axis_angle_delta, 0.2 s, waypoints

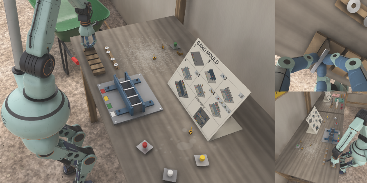R 310 276 60, 0 0 -100, -13 -99 0, 7, tips 0 -14 146, 8 6 144, -8 6 144. Base. Camera -124 -1120 1076, 35 62 -70, 87 -49 0

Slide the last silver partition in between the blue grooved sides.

position: 0.0 0.0 0.0; gripper: 0.0; thumb: 0.0 1.3 -0.6; index: -1.3 -0.9 -0.8; middle: 1.3 -0.9 -0.8
